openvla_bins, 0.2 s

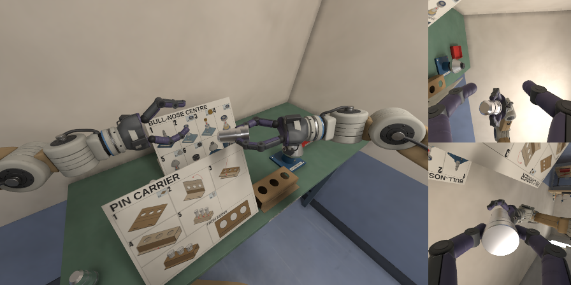R 69 -21 395, -98 7 18, -8 67 -73, 32, tips 0 -24 145, 0 25 146. L -83 -64 407, 82 -37 42, 0 -75 -66, 64, tips 0 40 146, 0 -40 146. Base. Head 3 41. Camera 610, 0 -75 -66

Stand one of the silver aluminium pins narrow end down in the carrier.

145 136 140 128 144 105 34 128 128 128 128 128 128 128 128 128 128 128 128 129 128 128 128 128 128 128 128 128 128 128 128
